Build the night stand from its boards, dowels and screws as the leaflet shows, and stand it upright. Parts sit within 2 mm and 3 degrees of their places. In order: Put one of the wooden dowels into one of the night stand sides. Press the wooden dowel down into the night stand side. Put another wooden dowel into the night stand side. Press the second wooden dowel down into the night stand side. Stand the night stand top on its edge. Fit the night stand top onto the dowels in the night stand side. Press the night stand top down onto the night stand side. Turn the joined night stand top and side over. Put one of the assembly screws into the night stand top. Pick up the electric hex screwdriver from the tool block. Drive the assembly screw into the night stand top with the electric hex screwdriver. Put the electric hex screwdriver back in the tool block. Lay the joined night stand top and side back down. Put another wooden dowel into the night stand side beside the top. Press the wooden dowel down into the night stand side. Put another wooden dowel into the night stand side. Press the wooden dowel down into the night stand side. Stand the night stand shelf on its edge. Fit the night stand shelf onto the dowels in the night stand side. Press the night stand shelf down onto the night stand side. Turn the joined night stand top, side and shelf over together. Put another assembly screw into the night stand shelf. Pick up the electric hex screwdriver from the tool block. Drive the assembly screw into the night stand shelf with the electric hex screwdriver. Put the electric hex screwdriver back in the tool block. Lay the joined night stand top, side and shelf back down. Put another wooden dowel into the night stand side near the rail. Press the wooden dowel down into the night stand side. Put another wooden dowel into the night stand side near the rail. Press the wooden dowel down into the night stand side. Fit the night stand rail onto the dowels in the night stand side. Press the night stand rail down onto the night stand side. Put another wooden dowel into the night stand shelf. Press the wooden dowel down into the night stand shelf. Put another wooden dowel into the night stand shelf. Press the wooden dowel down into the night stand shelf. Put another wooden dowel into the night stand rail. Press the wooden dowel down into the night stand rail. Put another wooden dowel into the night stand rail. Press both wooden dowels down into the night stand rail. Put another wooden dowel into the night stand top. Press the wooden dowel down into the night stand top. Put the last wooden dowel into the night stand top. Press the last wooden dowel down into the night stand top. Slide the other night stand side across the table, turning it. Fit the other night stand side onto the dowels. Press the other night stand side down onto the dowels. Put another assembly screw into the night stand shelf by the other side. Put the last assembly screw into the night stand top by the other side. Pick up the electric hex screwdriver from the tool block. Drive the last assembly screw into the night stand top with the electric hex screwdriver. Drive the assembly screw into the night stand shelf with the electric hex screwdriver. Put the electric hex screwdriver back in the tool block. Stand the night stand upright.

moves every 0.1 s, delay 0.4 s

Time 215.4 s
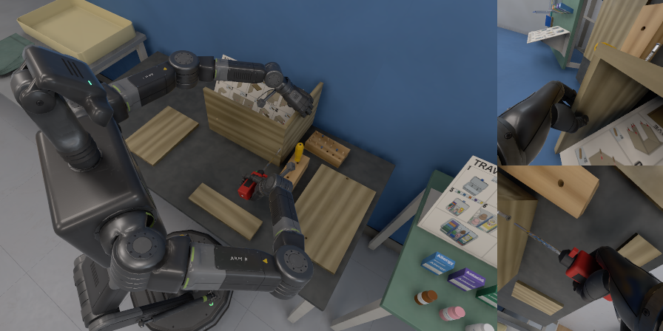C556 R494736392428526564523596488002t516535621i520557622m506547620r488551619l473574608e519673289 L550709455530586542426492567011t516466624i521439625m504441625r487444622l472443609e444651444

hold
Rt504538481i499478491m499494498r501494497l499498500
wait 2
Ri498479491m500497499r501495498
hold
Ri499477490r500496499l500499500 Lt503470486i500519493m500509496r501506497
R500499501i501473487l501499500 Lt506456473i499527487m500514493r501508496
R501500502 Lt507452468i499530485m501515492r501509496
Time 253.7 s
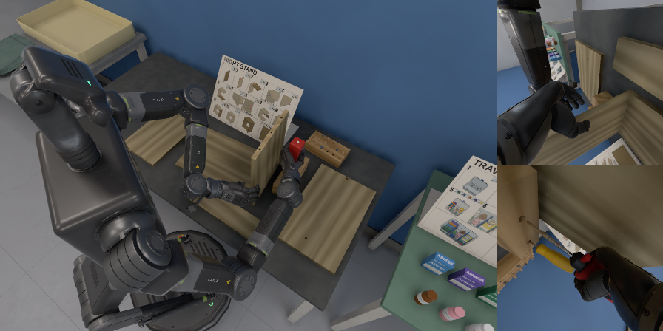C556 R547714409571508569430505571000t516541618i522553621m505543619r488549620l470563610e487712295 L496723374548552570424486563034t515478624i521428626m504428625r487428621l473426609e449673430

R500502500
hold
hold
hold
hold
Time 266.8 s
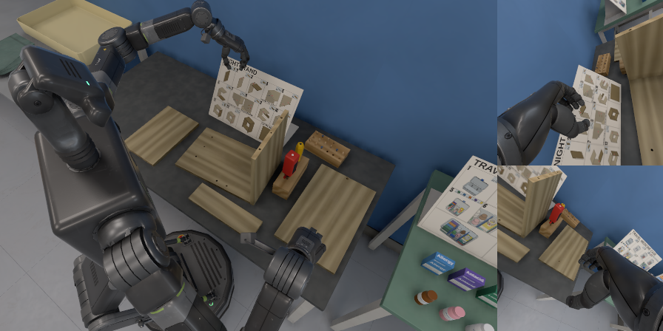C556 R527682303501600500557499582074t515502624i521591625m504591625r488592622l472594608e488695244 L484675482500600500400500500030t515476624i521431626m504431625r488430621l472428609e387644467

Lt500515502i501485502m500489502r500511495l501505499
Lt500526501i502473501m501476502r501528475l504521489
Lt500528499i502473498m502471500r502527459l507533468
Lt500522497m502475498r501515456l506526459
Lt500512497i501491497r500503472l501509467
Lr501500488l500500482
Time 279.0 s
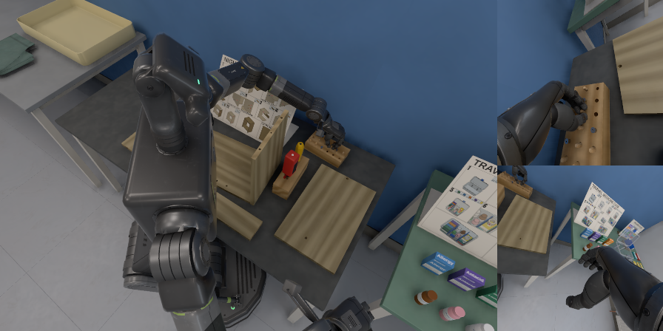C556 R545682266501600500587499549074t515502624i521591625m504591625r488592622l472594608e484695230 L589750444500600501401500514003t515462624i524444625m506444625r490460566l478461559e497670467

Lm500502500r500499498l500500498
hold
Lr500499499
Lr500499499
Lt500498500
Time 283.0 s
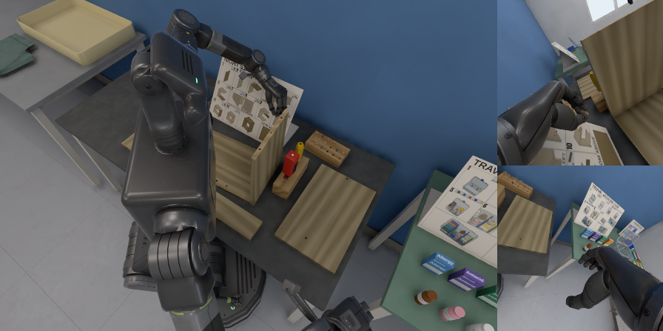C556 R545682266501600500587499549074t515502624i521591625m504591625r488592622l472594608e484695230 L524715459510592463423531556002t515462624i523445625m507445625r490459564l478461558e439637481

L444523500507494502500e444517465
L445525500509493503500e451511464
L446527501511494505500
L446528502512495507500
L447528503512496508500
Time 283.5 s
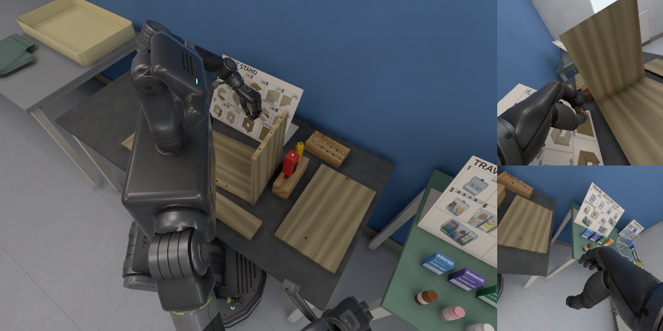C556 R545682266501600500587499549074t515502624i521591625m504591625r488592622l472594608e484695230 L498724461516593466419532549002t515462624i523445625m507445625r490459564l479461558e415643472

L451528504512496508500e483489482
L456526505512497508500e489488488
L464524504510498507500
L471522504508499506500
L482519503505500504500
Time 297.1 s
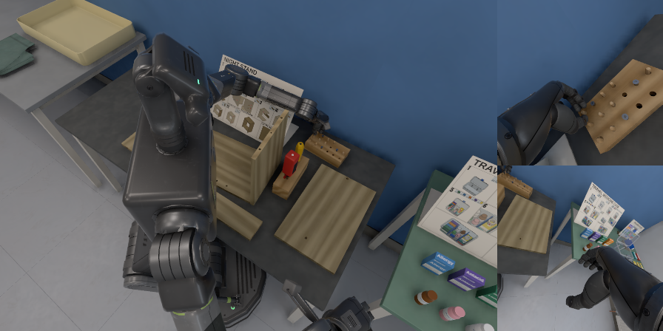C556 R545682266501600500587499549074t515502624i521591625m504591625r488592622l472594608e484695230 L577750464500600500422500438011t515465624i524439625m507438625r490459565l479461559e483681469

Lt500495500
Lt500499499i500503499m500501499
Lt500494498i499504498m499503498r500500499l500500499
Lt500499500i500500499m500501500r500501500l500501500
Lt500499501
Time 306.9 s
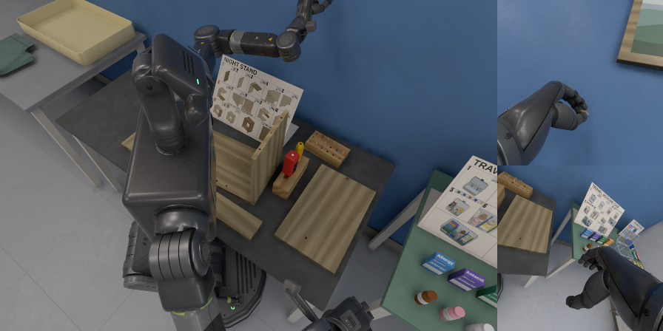C556 R545682266501600500587499549074t515502624i521591625m504591625r488592622l472594608e484695230 L561612490586498551539568437001t515460624i524443625m506445625r490460564l479461558e462650483

L459456510502492480500
L459459510502492480500
L459460510502492479500
L458463509502492479500
L457465509502492480500e507504500
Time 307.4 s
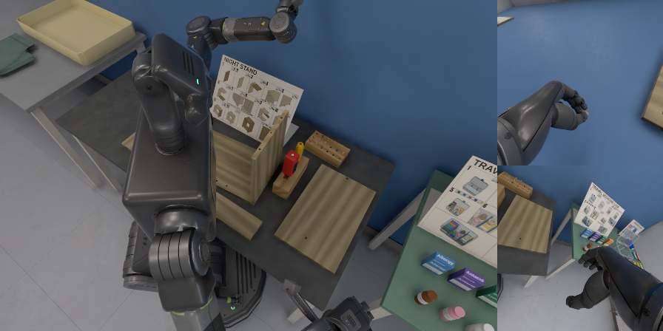C556 R545682266501600500587499549074t515502624i521591625m504591625r488592622l472594608e484695230 L543588496574471560565553446001t515460624i524443625m506445625r490460564l479461558e457643483

L456469508502491480500e508505501
L456471507501491480500e512507501
L457474507501492479500e517508500
L457476507501492479500
L458481506501491480500
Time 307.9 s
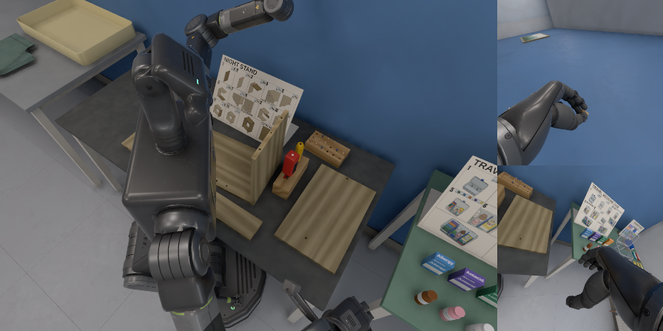C556 R545682266501600500587499549074t515502624i521591625m504591625r488592622l472594608e484695230 L521569501552447567585529457001t515460624i524443625m506445625r490460564l479461558e457642483

L457484505501491480500
L457486504501491480500
L457489503501492479500
L458493502500492479500e515496498
L459497501500492480500e512495498
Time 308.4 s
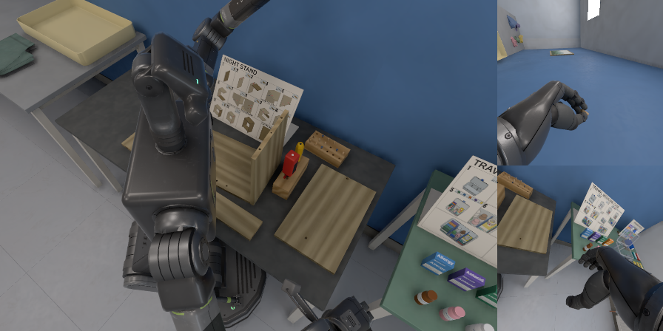C556 R545682266501600500587499549074t515502624i521591625m504591625r488592622l472594608e484695230 L499556505522434572595499469001t515461624i524443625m506445625r490460564l479461558e464645483

L459500501500491480500e519497496
L459503501499491480500e529501493
L461507500499491480500e530500492
L462511498499491480500e529500491
L463515497499491480500e524496492
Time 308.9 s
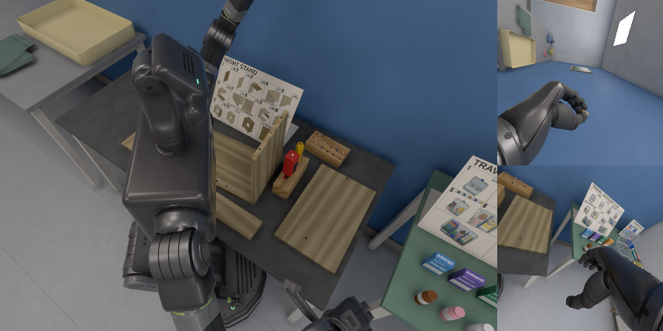C556 R545682266501600500587499549074t515502624i521591625m504591625r488592622l472594608e484695230 L477552507489432572593467483001t515461624i524443625m506445625r490460564l479461558e472645482

L463518496498492480500e522494492
L464521495498492479500e518493493
L465525495498492480500e517493493
L467529494498491480500e513497494
L471530493497492481500e515497493
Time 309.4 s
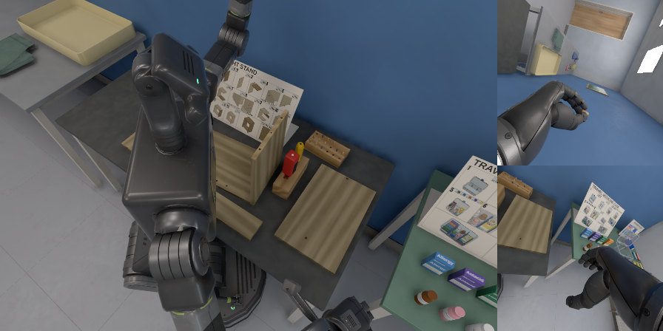C556 R545682266501600500587499548074t515502624i521591625m504591625r488592622l472594608e484695230 L456557508457442570578438496001t515461624i524443625m506445625r490460564l479461558e485645478

L482521494498495487500e512496494
L492510497e508498496
L499500499500499499500
hold
hold
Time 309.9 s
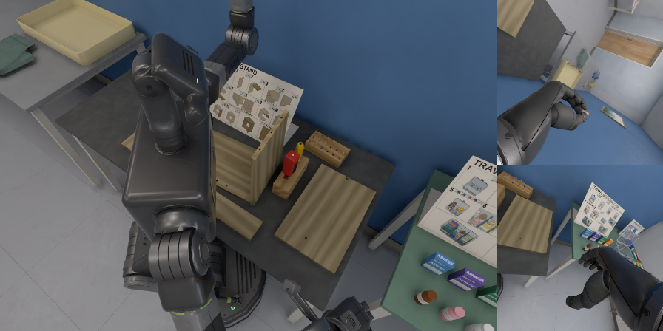C556 R545682266501600500587499548074t515502624i521591625m504591625r488592622l472594608e484695230 L438570505432463564553416508001t515461624i524443625m506445625r490460564l479461558e493643475

L490514496499497493500
L479529492497494485500e511497494
L472543489496493480500e511499494
L474548488496493479500e511501494
L477550486495493480500e512501493
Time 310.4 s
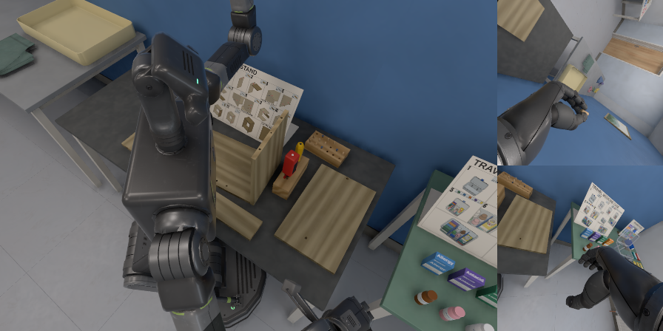C556 R545682266501600500587499549074t515502624i521591625m504591625r488592622l472594608e484695230 L436573505429468563549413510001t515461624i524443625m506445625r490460564l479461558e495642474

L478552486495493480500e513498492
L481552485495493481500
L483555485495493481500
L486556484494494482500
L487556484494495482500
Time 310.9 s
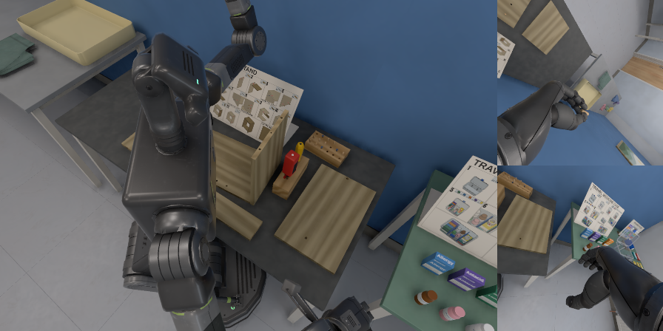C556 R545682266501600500587499549074t515502624i521591625m504591625r488592622l472594608e484695230 L424594500417494556521404519001t515461624i524443625m506445625r490460564l479461558e499643471

L490555483494495483500
L492556482495495483500
L494556482495495483500
L495556482494496483500
L497556482494497484500
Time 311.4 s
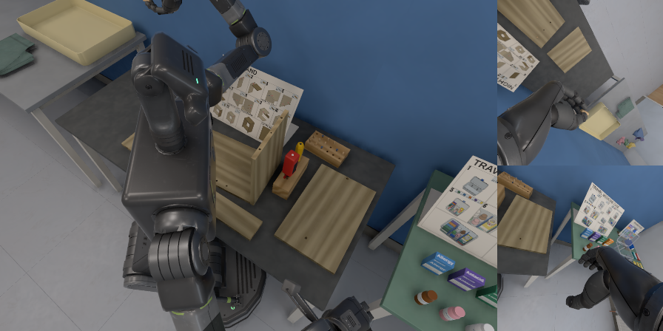C556 R545682266501600500587499549074t515502624i521591625m504591625r488592622l472594608e484695230 L415621493415524547489405529001t515461624i524443625m506445625r490460564l479461558e502645469

L498556481494497484500
L500556480494497485500
L502556480494497485500
L504556479494497485500
L505556478494497485500
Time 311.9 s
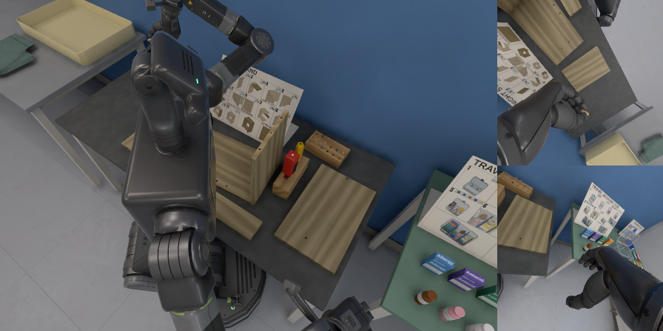C556 R545682266501600500587499549074t515502624i521591625m504591625r488592622l472594608e484695230 L412650484422550538462415536001t515461624i524443625m506445625r490460564l479461558e504646468

L506555478494498485500
L507555478494498485500
L509555477494499485500
L511554477494499485500
L513553476494499485500
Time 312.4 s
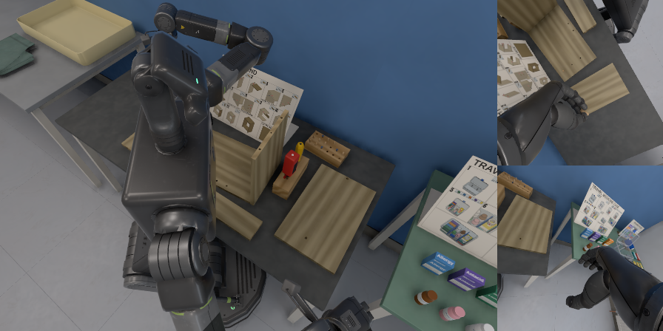C556 R545682266501600500587499549074t515502624i521591625m504591625r488592622l472594608e484695230 L413679474436571528441431541001t515461624i524443625m506445625r490460564l479461558e504644468

L514553475494499485500
L516552474494500484500
L519551473494500484500e467504514
L520548473494500485500
L520545474494501486500
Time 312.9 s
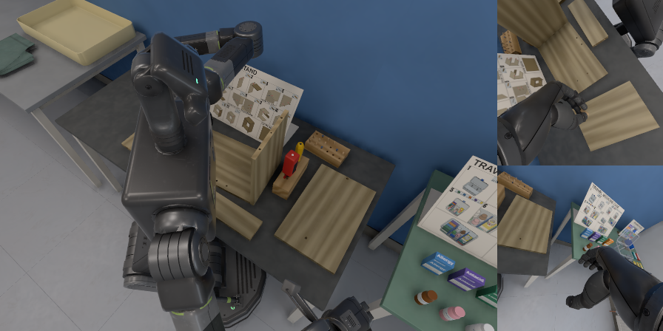C556 R545682266501600500587499549074t515502624i521591625m504591625r488592622l472594608e484695230 L417706462455587519425452545001t515461624i524443625m506445625r490460564l479461558e497641472

L519537477494501487500
L519531479495501488500
L519526481496501490500
L518525481496501491500
L516524483496501491500e463503506
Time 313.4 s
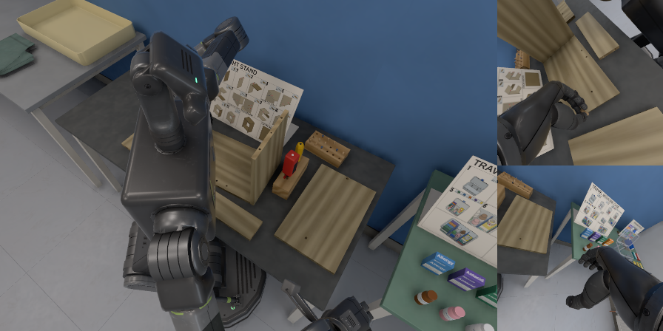C556 R545682266501600500587499549074t515502624i521591625m504591625r488592622l472594608e484695230 L426731449478597509416476549001t515461624i524443625m506445625r490460564l479461558e482642479

L513523486497500492500e461503504
L509518491498500495500e470503502
L504512496
hold
hold
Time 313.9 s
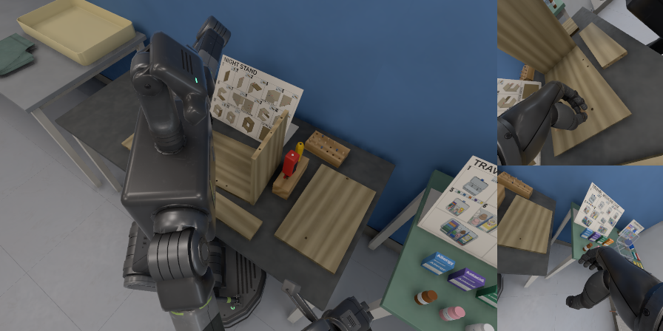C556 R545682266501600500587499548074t515502624i521591625m504591625r488592622l472594608e484695230 L435746440496600502415495552001t515461624i524443625m506445625r490460564l479461558e465643483

hold
hold
hold
L501501500498500500500
L501502501496500500500
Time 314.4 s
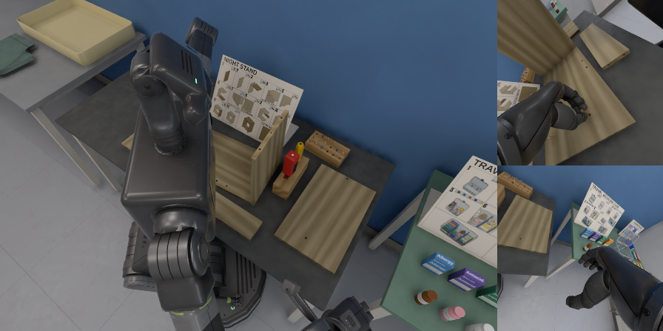C556 R545682266501600500587499549074t515502624i521591625m504591625r488592622l472594608e484695230 L438751437500600500415500552001t515461624i524443625m506445625r490460564l479461558e457644483

L501503502495500500500
L500504502494500501500
L501504501
L501504501498500500500
L501503500
L501504500
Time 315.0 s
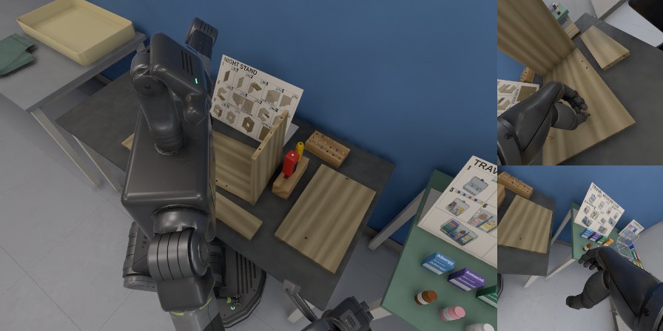C556 R545682266501600500587499549074t515502624i521591625m504591625r488592622l472594608e484695230 L438752438500600496415502552001t515461624i524443625m506445625r490460564l479461558e456645483

L501504500
L501503500
hold
L501500499
hold
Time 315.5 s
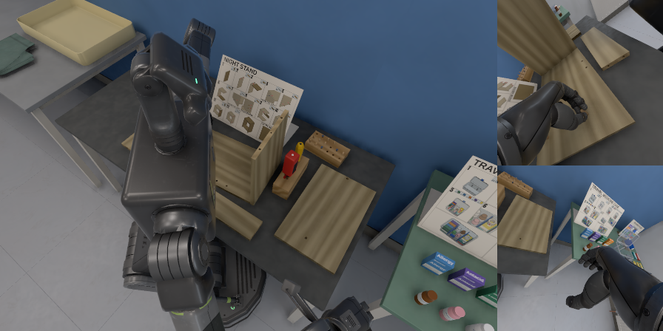C556 R545682266501600500587499549074t515502624i521591625m504591625r488592622l472594608e484695230 L438754438500600492415504552001t515461624i524444625m506445625r490460564l479461558e454645483

hold
hold
hold
hold
hold
L501500499
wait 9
Lt500499500
Lt500501500i500499500m500499500
Lt500502500i500498500m500498500
L501499500t500503500i500497500m500497500
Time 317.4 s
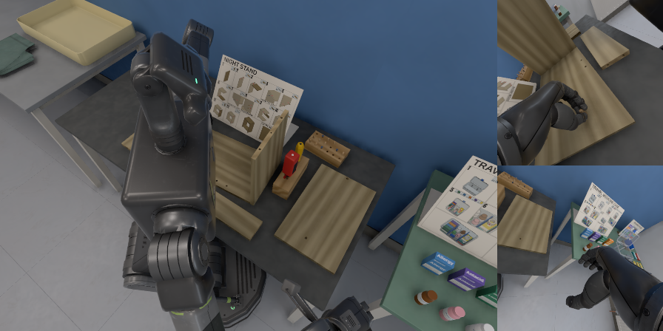C556 R545682266501600500587499549074t515502624i521591625m504591625r488592622l472594608e484695230 L438755438500600492415504552002t515461624i524444625m506445625r490460564l479461558e453646483

Lt500503500i500496500m500497500
Lt500505500i500496500m500495500r500500501
Ll500500501
Lt500503500i500498500r500500501
Lm500498501r500500501
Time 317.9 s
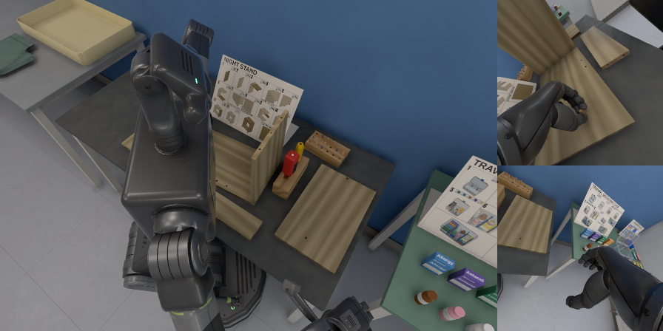C556 R545682266501600500587499549074t515502624i521591625m504591625r488592622l472594608e484695230 L438755438500600492415504552006t515464624i523442625m506443625r490460564l479461558e453646483

Lt500501500
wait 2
L501495499502500500500
L501490499504500500500
L500486500505500501500
L499486503506500501500
L497493506
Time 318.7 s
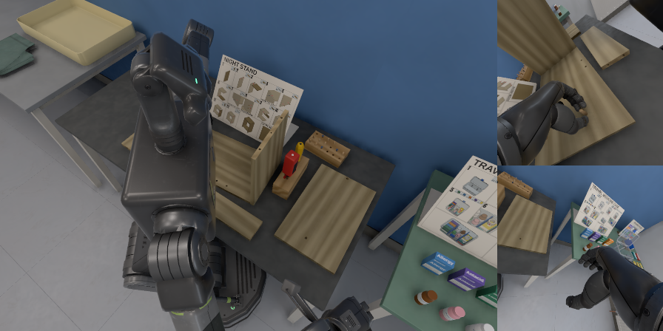C556 R545682266501600500587499549074t515502624i521591625m504591625r488592622l472594608e484695230 L438755438500600492415504552016t515468624i523438625m506438626r490460566l479461559e453646483

L495501508
L496507507
L498509504
L499510502i500501500
L500510501
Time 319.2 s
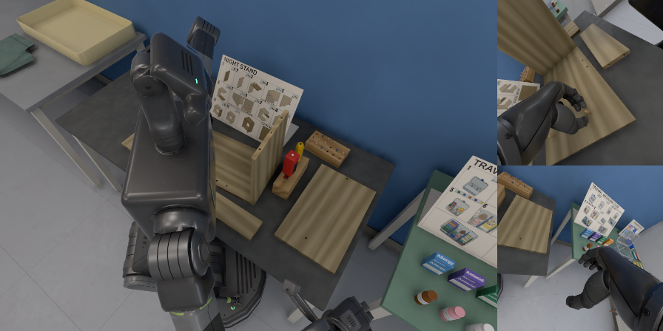C556 R545682266501600500587499549074t515502624i521591625m504591625r488592622l472594608e484695230 L437751439499600500415500552016t515468624i523438625m506438626r490460566l479461559e458644483

L499508502
Li500501501
hold
L501502501
Li499504499
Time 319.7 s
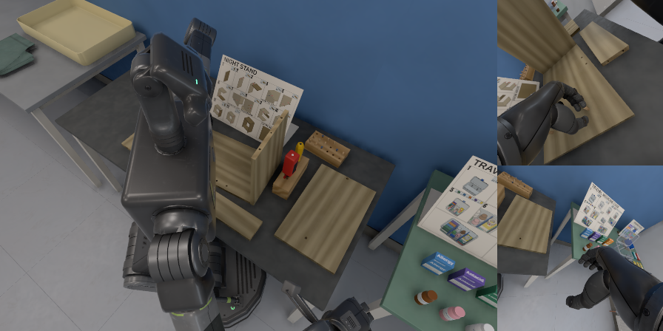C556 R545682266501600500587499548074t515502624i521591625m504591625r488592622l472594608e484695230 L436753440500600499415501552016t515469624i524437625m506438626r490460566l479461559e455645483

hold
Li499504499
hold
hold
Li498504499
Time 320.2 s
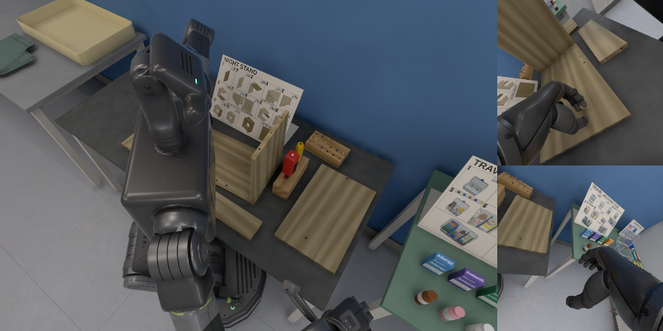C556 R545682266501600500587499549074t515502624i521591625m504591625r488592622l472594608e484695230 L436755440500600499415500552017t515469624i524436626m506438625r490460566l479461559e453646483

hold
L501496502i498505498m500500499
L501488502501500500500
L502485503
L504493505
L504504506i501498501m500500501
